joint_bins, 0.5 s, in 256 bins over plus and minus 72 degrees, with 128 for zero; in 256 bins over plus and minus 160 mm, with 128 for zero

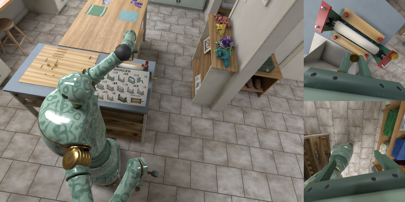R joints 123 76 -92 128 158 -132 102, 341 -331 273, 0 0 -100, 0 -100 0, 110. L joints 137 2 111 99 -108 -80 33, 354 548 246, -1 -1 -100, 100 8 -1, 24. Torso joints 336. Base. Camera 320 -474 1219, 14 53 -84, 99 -12 9

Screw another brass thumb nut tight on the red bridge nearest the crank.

128 128 128 128 128 128 128 255 117 130 143 92 129 117 138 0 128 128 128 128
